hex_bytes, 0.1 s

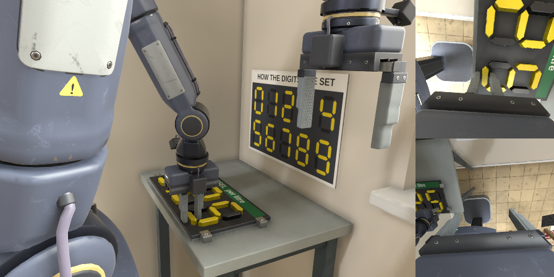R 170 82 382, 0 100 0, 44 0 -90, 110. L -37 338 617, -3 100 9, 91 -1 41, 22. Base. Camera 360, 0 25 97, 100 0 0

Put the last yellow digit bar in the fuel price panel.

80080080080080080000080880B789800800800CCA800800800
